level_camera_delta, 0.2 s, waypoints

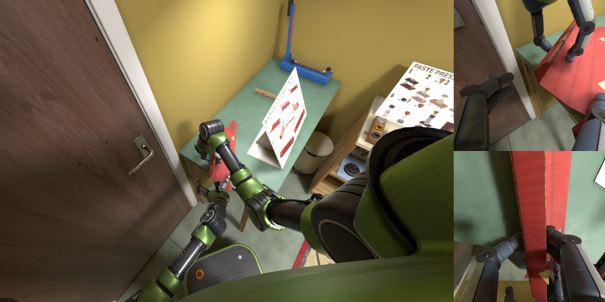R -60 804 464, 29 96 -3, 95 -29 -9, 10, tips 0 -14 146, 12 13 147, -12 14 147. L -91 810 362, -47 35 81, 88 26 40, 121, tips 0 105 125, 12 -33 147, -12 -33 147. Base. Head -20 57. Camera 1660, 0 84 54, 100 0 0

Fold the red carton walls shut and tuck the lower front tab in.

R500498500500500499490t500504500i500494500m500494500 L496512498496499510496t500495505i500500500m500500500 B500500499 E499500
